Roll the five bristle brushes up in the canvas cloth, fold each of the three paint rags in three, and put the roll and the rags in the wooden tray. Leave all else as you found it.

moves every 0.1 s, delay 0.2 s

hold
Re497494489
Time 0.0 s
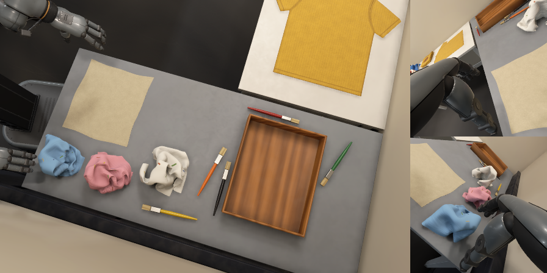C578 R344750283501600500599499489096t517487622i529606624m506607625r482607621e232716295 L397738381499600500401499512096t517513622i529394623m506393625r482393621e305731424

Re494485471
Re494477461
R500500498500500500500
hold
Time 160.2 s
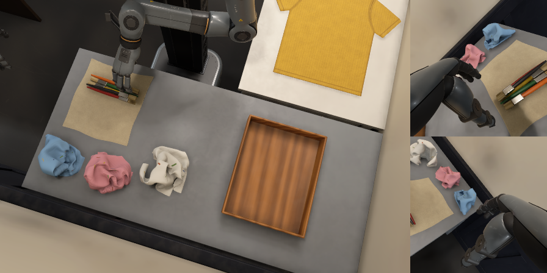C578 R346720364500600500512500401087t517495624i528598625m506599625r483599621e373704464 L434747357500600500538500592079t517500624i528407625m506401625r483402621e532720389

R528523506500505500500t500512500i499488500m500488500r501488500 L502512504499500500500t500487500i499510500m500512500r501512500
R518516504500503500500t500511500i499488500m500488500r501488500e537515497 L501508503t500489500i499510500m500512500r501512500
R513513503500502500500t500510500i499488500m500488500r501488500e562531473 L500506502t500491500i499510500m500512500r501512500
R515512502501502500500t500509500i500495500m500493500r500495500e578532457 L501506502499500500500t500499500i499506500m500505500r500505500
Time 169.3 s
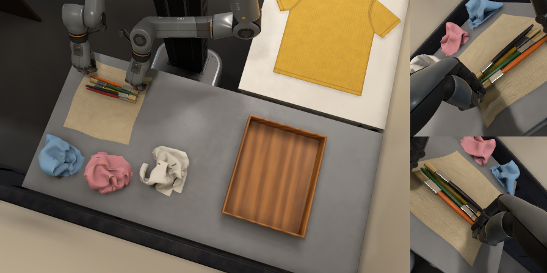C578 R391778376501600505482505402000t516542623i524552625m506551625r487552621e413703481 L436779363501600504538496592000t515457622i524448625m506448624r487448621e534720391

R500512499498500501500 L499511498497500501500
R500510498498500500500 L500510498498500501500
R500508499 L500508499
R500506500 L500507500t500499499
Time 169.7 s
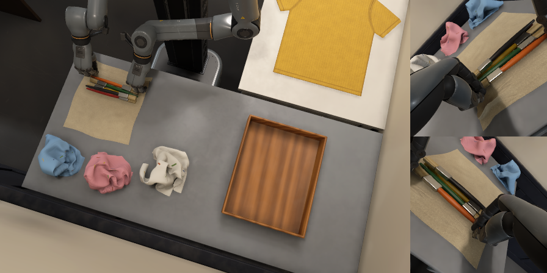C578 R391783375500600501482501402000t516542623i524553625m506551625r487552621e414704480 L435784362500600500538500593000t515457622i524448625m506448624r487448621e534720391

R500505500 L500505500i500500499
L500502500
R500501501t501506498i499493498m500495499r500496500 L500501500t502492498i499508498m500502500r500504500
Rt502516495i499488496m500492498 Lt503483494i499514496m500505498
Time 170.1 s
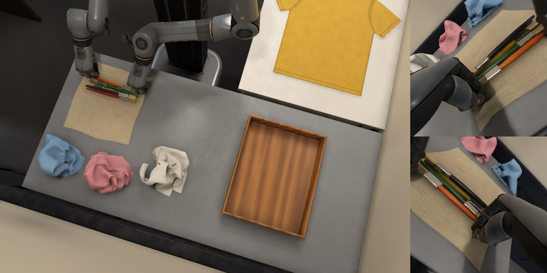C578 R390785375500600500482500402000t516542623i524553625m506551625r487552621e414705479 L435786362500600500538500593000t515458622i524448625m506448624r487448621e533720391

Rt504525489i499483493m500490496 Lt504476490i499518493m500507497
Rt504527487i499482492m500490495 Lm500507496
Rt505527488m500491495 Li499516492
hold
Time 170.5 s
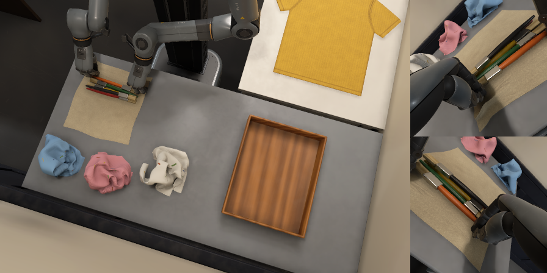C578 R390785375500600500482500402000t516543623i524550625m506549625r487548621e414705479 L435786362500600500538500593000t514455622i524451625m506449625r487452621e533720391

Lt505477489
R500502502t505526488 L501500502t506477490i499517492m500508496
R501502505 L501500504
R502502509 L502501507
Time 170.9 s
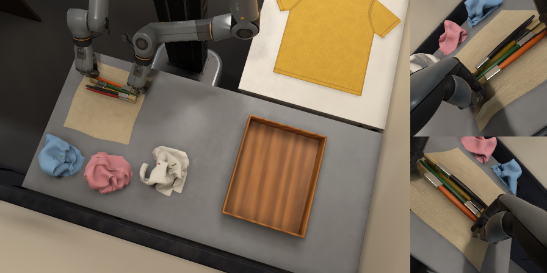C578 R391785375500600500482500402000t515544623i524550625m506549625r487548621e414705479 L435786362500600500538500593000t514454622i524450624m506448625r487452621e533720391

R503501511 L503501511
R504501512 L504501512
R504501512 L503501512e504499502
R504501512 L503501512
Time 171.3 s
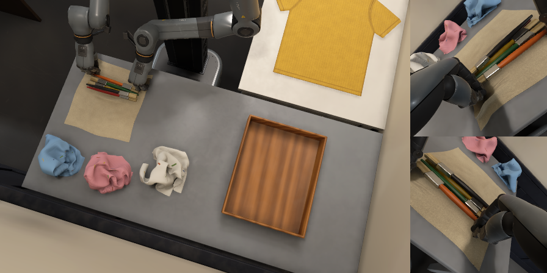C578 R391785379500600500482500402000t515544623i524550625m506549625r487548621e415703481 L436786365500600500538500593000t514454622i524450625m506448625r487452621e534720393

R504501512 L504501512
R504501512 L504501512
R504501513 L504501512
R504501513 L504501512
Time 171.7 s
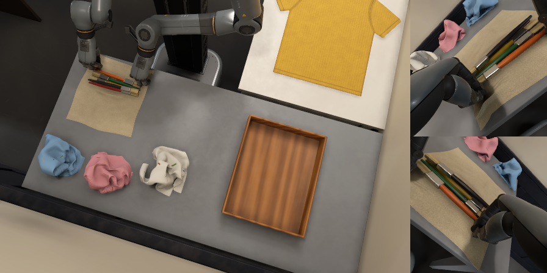C578 R393785384500600500482500402000t515544623i524550625m506549625r487548621e417700484 L438786370500600500538500593000t514454622i524450625m506448625r487452621e536719394

R503501512 L504501512
R503501511500499500500 L504501511
R503501511 L503501511
R503501510500500500500 L502501509
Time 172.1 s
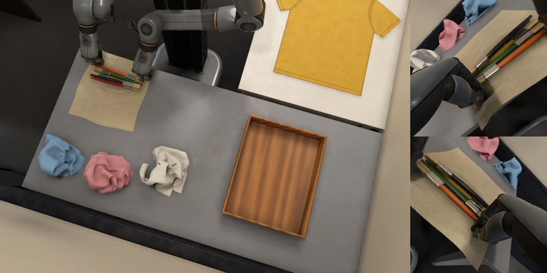C578 R394785389500600500482500402000t515544623i524550625m506549625r487548621e419696487 L439786375500600499538501593000t514454622i524450625m506448625r487452621e537719397

R502501507 L502501507
R501501504
hold
hold
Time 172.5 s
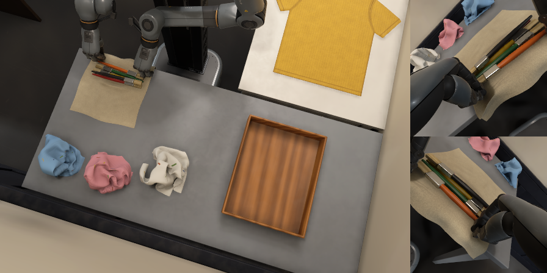C578 R395785392500600500483500402000t515544623i524550625m506549625r487548621e420693490 L440786379500600499538501593000t514454622i524450625m506448625r487452621e538719399

hold
hold
hold
R500497501499500500500 L500497501499500501500
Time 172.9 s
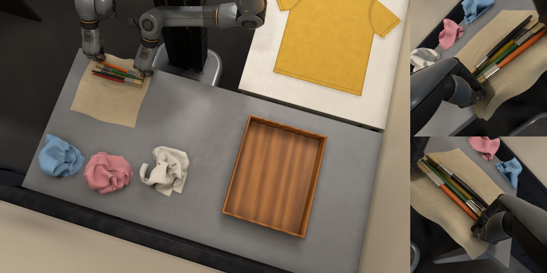C578 R395785392500600500483500402000t515544623i524550625m506549625r487548621e420693490 L440786379500600499538501593000t514454622i524450625m506448625r487452621e538719399

R500493501498500500500 L501493501498500501500
R500487501496500501500 L500487501496500502500
R500483501495500501500 L500483502495500502500e505499499
R501485501495500501500 L501485502496500502500e504499498
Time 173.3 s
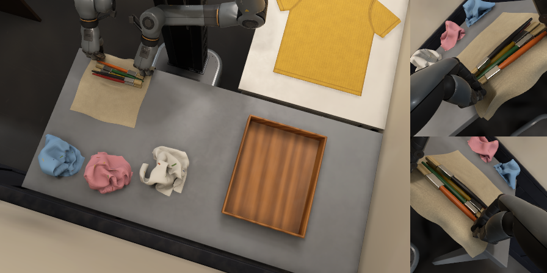C578 R395783392500600498483498402000t515544623i524550625m506549625r487548621e420692491 L440784379499600497538503593000t514454622i524450625m506448625r487452621e539719399

R501489501 L501490500497500501500t504491497i499506497m500505498r500496500
R500495500498500500500t501499500i500501500m500502499r500504500 L500495500
hold
Lt503493498i499506498m500504498
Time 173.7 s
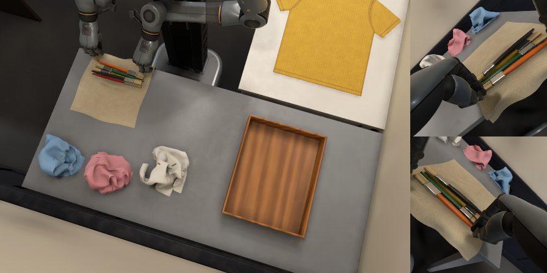C578 R396778393498600492483492402000t515544623i524550625m506549625r487548621e422687494 L441779379496600492538509592000t515454622i524449625m506447625r487452621e541718399

Rt501506498i500496498m500499499 Lt502498499i500504499m500503499
Rt501503499i500497499m500499500 Lt501502500i500501499m500501499
Ri500498499 Lt501502500i500501499
Lt501500499i500501499 B492500500
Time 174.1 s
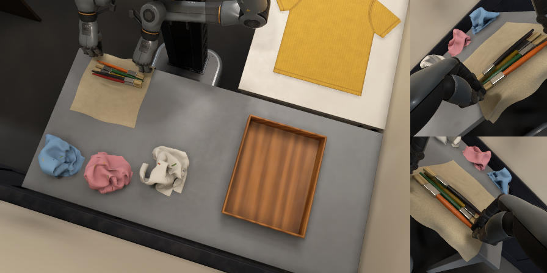C578 R395778393498600491483491402000t516543623i524552625m506551624r487552621e421687494 L440779380497600492538509592000t515455623i524447625m506447625r487448621e541718399

Lt501498499i500502499 B478500500
R501499503 B463500500
Lt501499500i500502500 B452500500
B447500500
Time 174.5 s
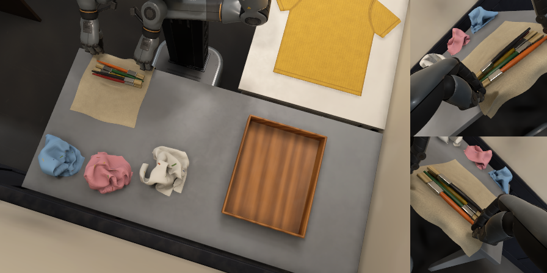C578 R397778397499600492483492402000t516542623i524553625m506551625r487552621e422687498 L442779384497600492538508592000t515456622i524447625m506447625r487448621e542718403

L501499502 B449500500
Lt501499499 B457500501
B470500501
B486500500
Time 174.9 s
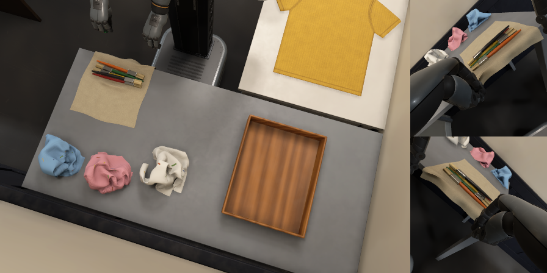C578 R404777421498600491483490402000t516542623i524553625m506551625r487552621e429687519 L449778408496600491538509592000t515457622i524447625m506447625r487448621e548718424

Rt500502499
hold
Rm500499499 Lm500502500
Rt501503499
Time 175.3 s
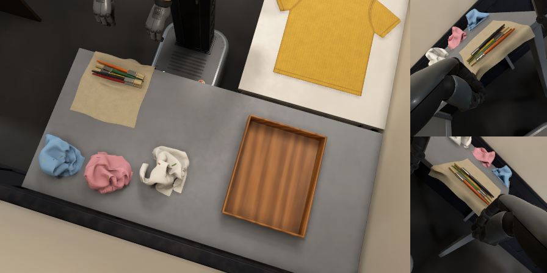C578 R406778426498600491483491402000t516542623i524553625m506551625r487552621e431687527 L451778412497600491538509592000t515457622i524448625m506448625r487448621e551718432

hold
Li500501499
Lm500501499
Rt500503499
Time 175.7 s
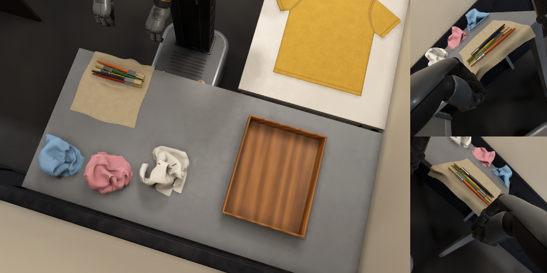C578 R406778425498600491483491402000t516542623i524553625m506551624r487552621e431687526 L450778412497600492538509592000t515457622i524448625m506448625r487448621e551718432

hold
Lt500499500i500501500
R500501499498500500500t500496500i500504501m500505501r500505501 L500501499498500501500t500505501i500495502m500495501r500495501
R499502497495500501500t500481501i502517502m500517502r499517502 L499502497495500502500t500520502i502482502m500483502r498482501
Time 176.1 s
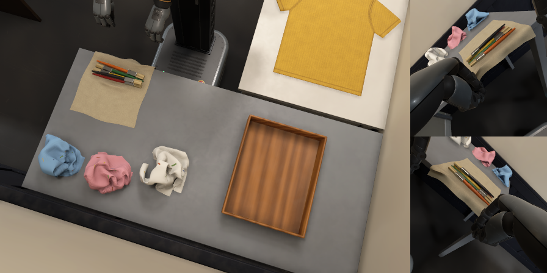C578 R405778425498600491483491402000t516542623i524553625m506551624r487552621e431687526 L450779412497600492538509592000t515457622i524448625m506448625r487448621e551718432

R498504493491500502500t500469501i502526501m500529502r498526501 L498504493491500503500t500531501i503473501m500471502r497471500
R497506491487500503500t500472500i503526499m500520499r498520499 L497506491488500505500t500528500i502475499m500480499r498478499
R497507489485501503500m500515498 L497507490487500506500t500517499m500485498r499489499
R497507489485501503500t501494499i501507499r499508499 L497507490486500506500t501506499r499494499
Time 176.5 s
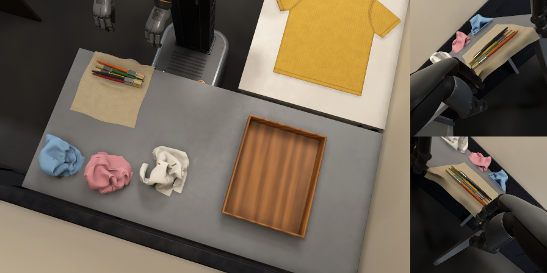C578 R405779423496598481483481403035t516520624i526572626m506573627r485572622e432688526 L450780409493598482537519591037t515480624i526427627m506427627r485426622e550718431

R497507490485500503500 L496507490486500506500i500498499
R497508490484500503500m500502500 L496508489486500506500t501500500
R497508489485500502500t500501500i500499500 L496508489486500506500
R497508489485500503500 L497508489485499506500
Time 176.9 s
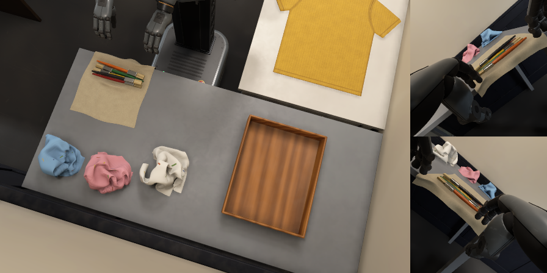C578 R403782417492591459484458411056t517510623i527583625m506582625r484582621e434692522 L448783404485591461534541584057t516490623i527417625m506417625r484417621e548719428

R496508489485500503500 L497508489486499506500t500499501i500501500
R497508489485500503500 L497508489486500506500
R497508489485501503500 L497508489486500506500
R497509489485501503500e483519482 L496508488486500506500
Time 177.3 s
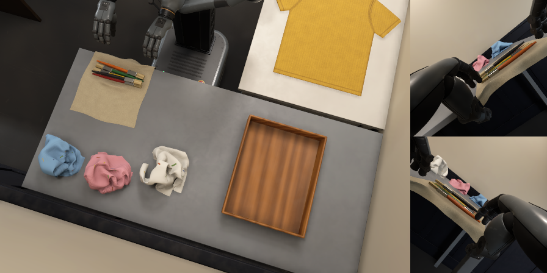C578 R402785412488578439486438423055t517511623i527583625m506582625r484583621e432698517 L446786399477579442529562573056t516490623i527417625m506417625r484417621e541721426

R496508488485500502500e476519482 L496508489486500505500
R495508489486500503500e477518479 L496508489486500505500
R497507491489500502500e484515480 L497507491489500505500
R498505494492500502500 L498505493493500503500
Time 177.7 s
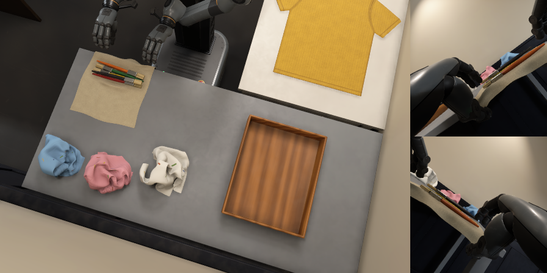C578 R400788406485562423488421439055t517511623i527582625m506582625r484583621e425707509 L444789393471562427523579557056t516489624i527417625m506417625r484417621e531722424

R499502497495500501500 L500503497496500501500
hold
hold
L500500500
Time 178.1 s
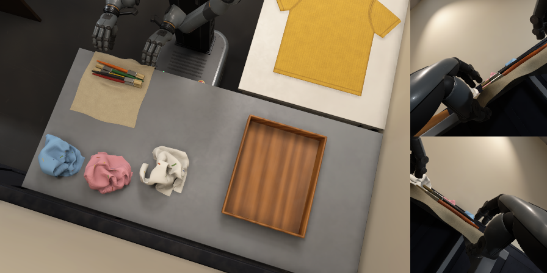C578 R399789404484553417490415448055t517511623i527582625m506582625r484583621e421712502 L444790391469553421519585549056t516489624i527417625m506417625r484417621e522723425

Rt500498500i500501500m500502500r500501500 Lt500502500i500498500m500498500r500498500
R500500498t500493500i501506500m500506500r499506500 L500500498t500506500i501494500m500494500r499494500
R500500497t500494500m500506500 L500500497
R499501495 L499500496
R499501494 L498499495
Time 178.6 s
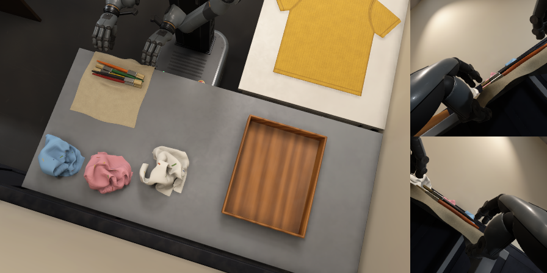C578 R399789404484553417490415448059t517509623i527584625m506585625r484584621e421712502 L444790391469553421520585549060t516491624i527415625m506415625r484415621e522723425

R499501493 L497499494
R498502492e495502496 L498500493
R498501492e492502496 L498500493
R498501491e493502496 L497500492
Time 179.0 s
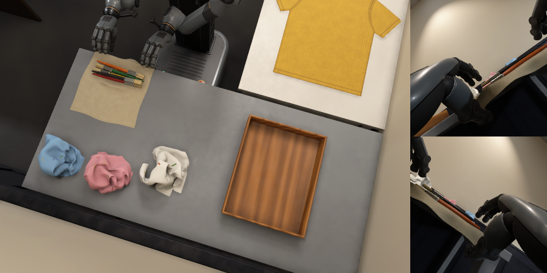C578 R399790401484553417490415448067t517505623i527588625m506589625r484588621e420713500 L443790389469553421520585549067t516495624i527411625m506411625r484411621e522722424

R497500489e495503495 L497500490
R497500488e497503494 L497500488
R497500488 L497499487
R496500488 L496499488
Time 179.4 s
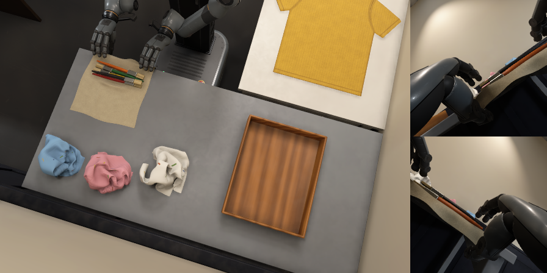C578 R398790397484553417490415448067t517505623i527588625m506589625r484588621e417714498 L442790385469553421520585549067t516495624i527411625m506411625r484411621e521722422

R497500490 L497500490
R498500493 L498500493
R499500497 L499500496
hold
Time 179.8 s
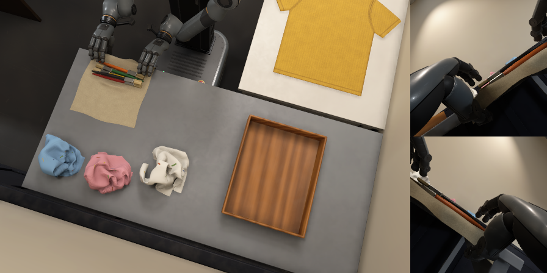C578 R397790392484553417490415448067t517505623i527588625m506589625r484589621e416715495 L440790380469553421520585549067t516495624i527411625m506411625r484411621e520722420

hold
R500499501 L500499501
R500498502 L501498502
R501496503 L501496503
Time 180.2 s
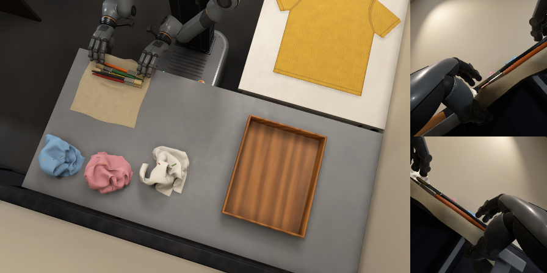C578 R396790391484553417490415448067t517505623i527588625m506589625r484589621e416716495 L440790379469553421520585549067t516495624i527411625m506411625r484411621e520722419

R501495503 L501495504
R501495503 L501494504
R501494502 L501494503
R501493502 L501494502
